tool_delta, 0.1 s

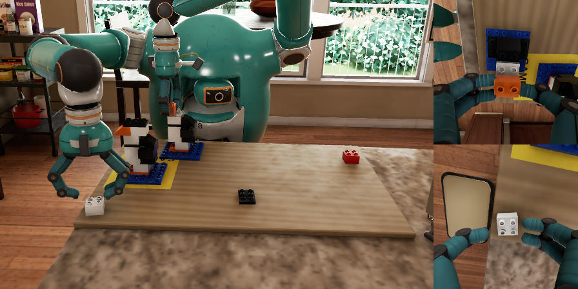R -225 397 716, -1 100 0, 98 1 18, 43, tips 0 -31 129, 12 29 131, -12 29 131. L -110 326 999, 1 100 -1, -8 -1 -100, 26, tips 0 23 129, 12 -20 130, -12 -20 130. Base. Camera 438, 0 38 93, 100 -1 0

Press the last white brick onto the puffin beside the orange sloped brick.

R500500500500500500501t500500501i500500500m500500500 L500500504500497500485t500491496i500508497m500508497 B500500500
